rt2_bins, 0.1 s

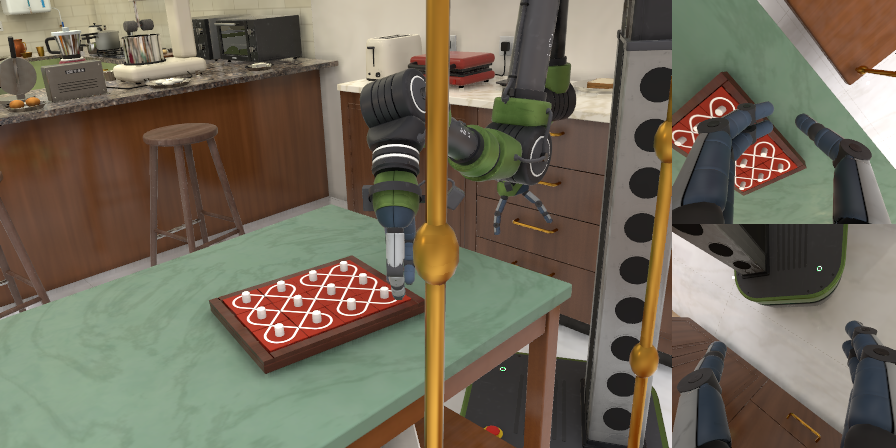R 128 -356 611, -29 33 -90, 96 9 -28, 126, tips 0 -75 146, 12 74 147, -12 74 147. L 235 651 920, 0 -1 -100, -17 99 -1, 24, tips 0 21 145, 12 -20 146, -12 -19 146. Base. Camera 49 1359 1293, 33 -87 -36, -94 -33 -7

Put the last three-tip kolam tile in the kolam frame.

1 128 128 128 128 128 128 0 128 128 128 128 128 128 128 128 128 128 128 128 128 128 128 207 128 128 128 128 128 128 128 128 128 128 128 128
